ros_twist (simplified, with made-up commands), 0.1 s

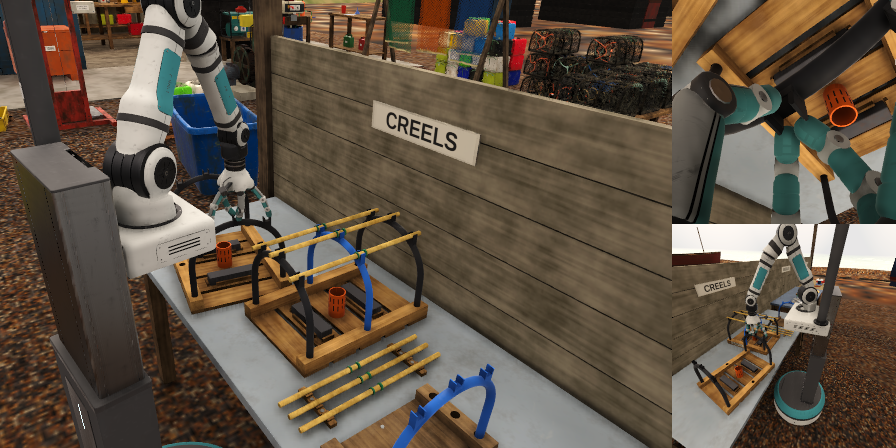R 401 188 299, 0 3 -100, 28 96 3, 17, tips 0 -17 146, 89 -29 145, 8 14 145, -8 14 146, -89 -29 145. Base. Camera -328 -1001 967, 62 64 -45, 73 -68 3

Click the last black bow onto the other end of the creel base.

twist: {linear: {x: -0.009, y: -0.044, z: 0.107}, angular: {x: 0.00, y: 0.00, z: 0.00}}
gripper: {position: 0.028}
thumb: {thumb_x: 0.000, thumb_y: -0.030, thumb_z: -0.001}
index: {index_x: 0.061, index_y: -0.020, index_z: -0.031}
middle: {middle_x: 0.027, middle_y: 0.027, middle_z: 0.003}
ring: {ring_x: -0.026, ring_y: 0.026, ring_z: -0.002}
little: {little_x: -0.046, little_y: -0.016, little_z: -0.026}
cmd_vel: {linear: {x: 0.000, y: 0.000}, angular: {z: 0.00}}
